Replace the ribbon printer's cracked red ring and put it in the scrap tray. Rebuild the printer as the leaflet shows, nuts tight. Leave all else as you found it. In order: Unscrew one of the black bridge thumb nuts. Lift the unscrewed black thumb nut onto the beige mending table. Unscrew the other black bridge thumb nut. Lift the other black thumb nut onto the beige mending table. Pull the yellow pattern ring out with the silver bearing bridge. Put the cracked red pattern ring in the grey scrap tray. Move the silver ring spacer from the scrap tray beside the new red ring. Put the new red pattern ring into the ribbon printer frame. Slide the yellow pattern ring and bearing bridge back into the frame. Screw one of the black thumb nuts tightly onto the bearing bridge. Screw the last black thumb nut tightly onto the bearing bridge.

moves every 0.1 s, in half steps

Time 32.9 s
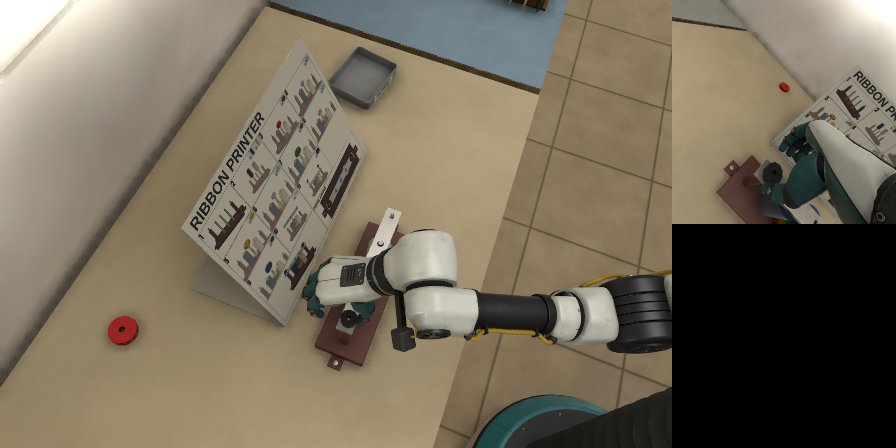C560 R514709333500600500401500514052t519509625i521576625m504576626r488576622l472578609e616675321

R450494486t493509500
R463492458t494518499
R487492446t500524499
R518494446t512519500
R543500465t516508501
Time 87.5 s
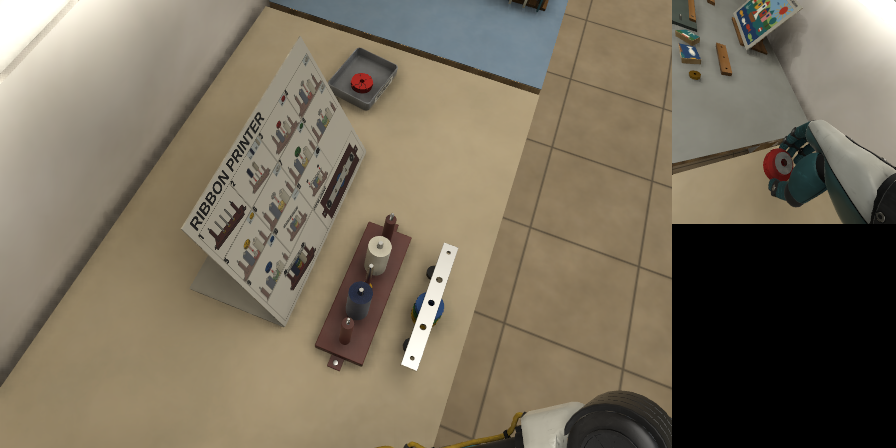C560 R437702240500600500407500463041t515519624i521576626m504574625r488569621l472571609e522699265

R504496499 B484498484
B472497472
B461495461
B452494452
B444494445
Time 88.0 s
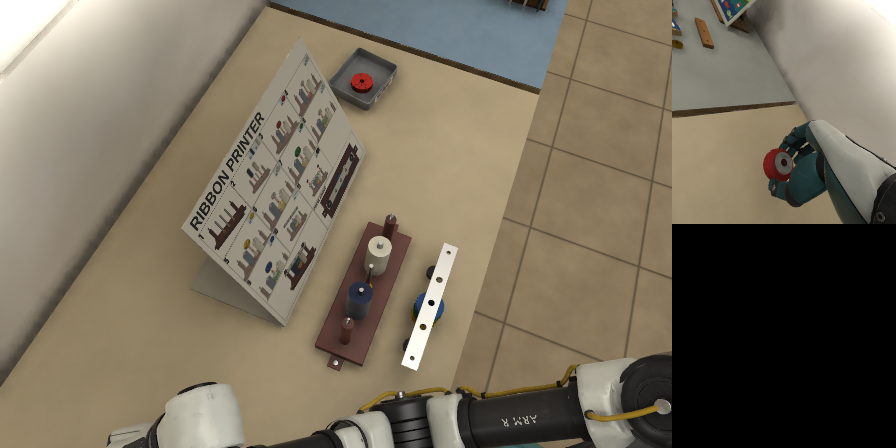C560 R452702270500600500403500474041t515519624i521576626m504574625r488569621l472571609e540700285

B439495439
B437495436
B436494435
B437494437
B441495442
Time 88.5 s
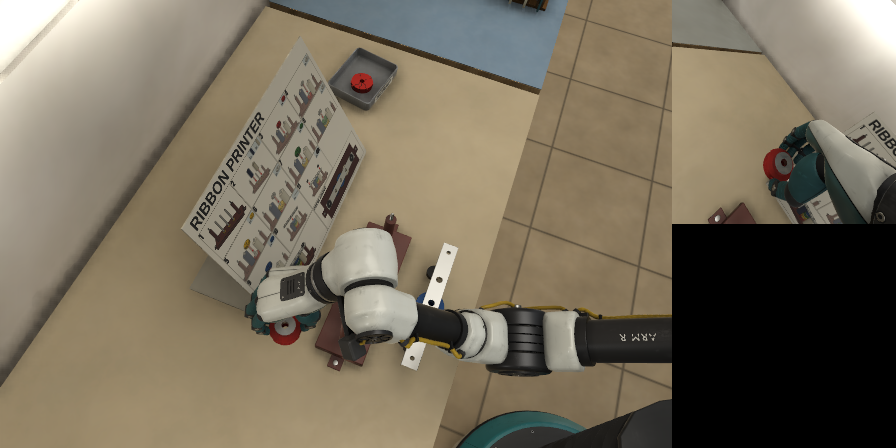C560 R499702328500600499400500500041t515519624i521576626m504574625r488569621l472571609e582700317

B447495447
B457495456
B467496466
B478497477
B490499489
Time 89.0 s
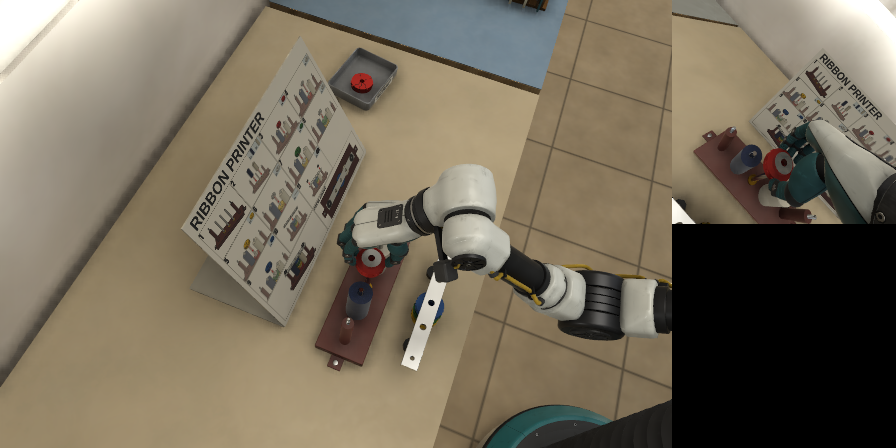C560 R529702353499600499401499513041t515519624i521576626m504574625r488569621l472571609e613699332

hold
hold
hold
hold
hold
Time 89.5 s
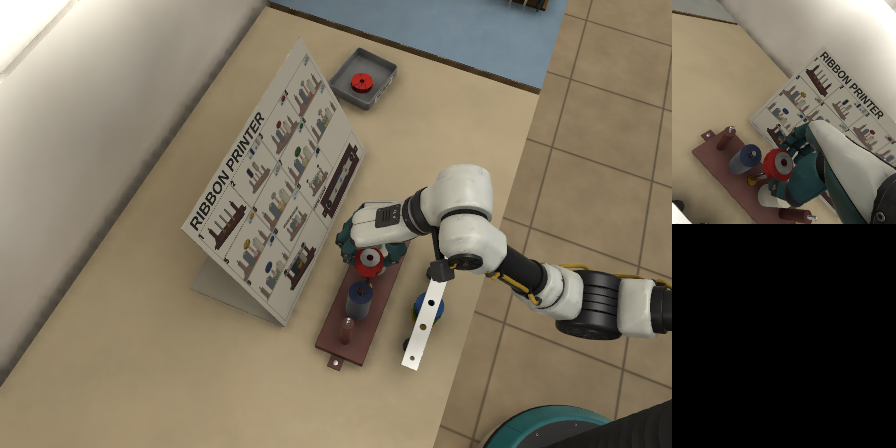C560 R528702353500600500401500513041t515519624i521576626m504574625r488569621l472571609e614700332

R504494498
hold
hold
hold
R510510501
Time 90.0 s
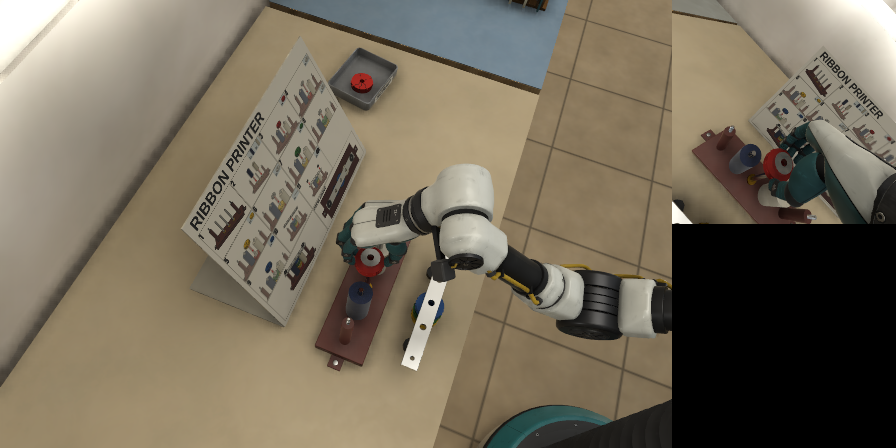C560 R528702352500600500401500513041t515519624i521576626m504574625r488569621l472571609e614699332

R514526505
R511534505500502500500
R507530501
R503528497
R503530497
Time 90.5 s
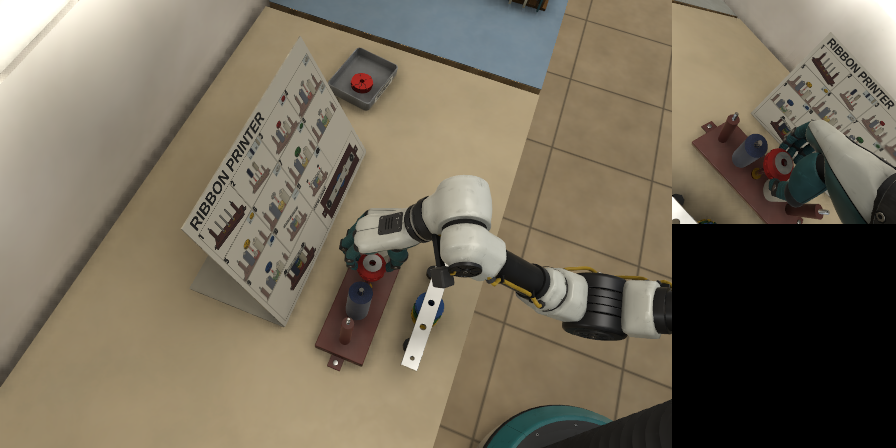C560 R529710354500600500401500514041t515519624i521576626m504575625r488569621l472571609e618704333

R503534497
R504540498
R503550497
R503558497
R503556497
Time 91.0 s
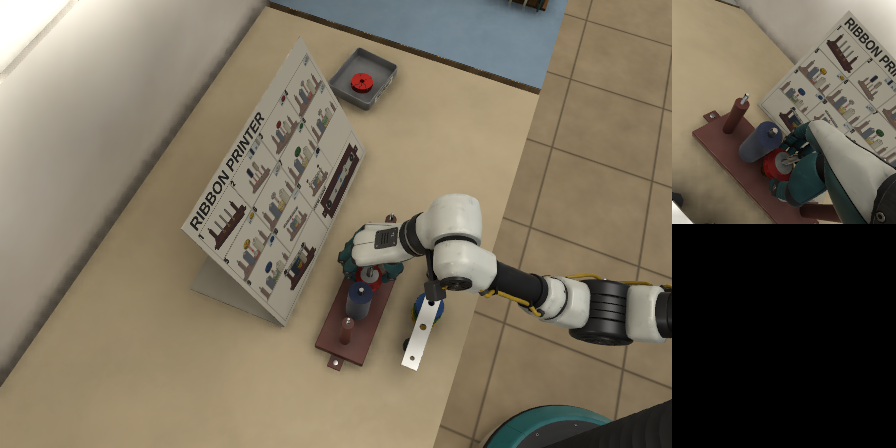C560 R529722354500600499401500514041t515519624i521576626m504575625r488569621l472571609e623708333

R504548498
R504536498
R503524497
R503512497
hold
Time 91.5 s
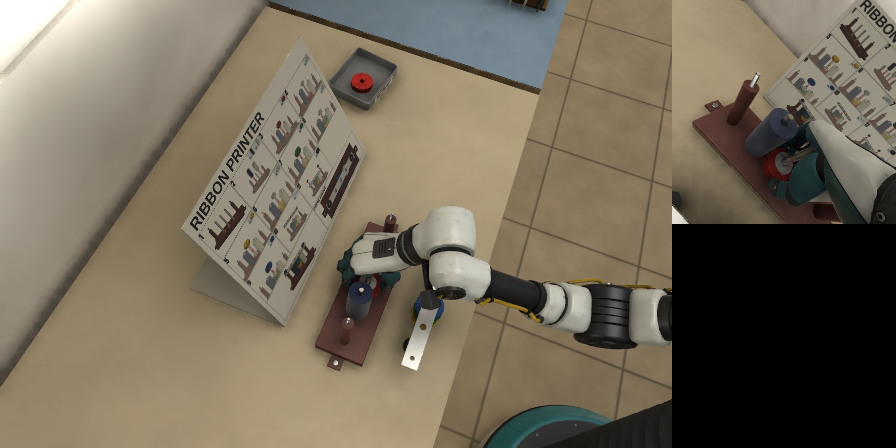C560 R529731354500600500401500514041t515519624i521577626m504575625r488569621l472571609e625711332

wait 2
Rt501514498i500491499m501495499
Rt500499500i500499500m500499500
Rt500498500i500502500m500502500r500502500l500502500
R503494497t500496500i500504500m500504500r500505500l500505500
R503474497t500490500i500509500m500510500r500516500l500515500
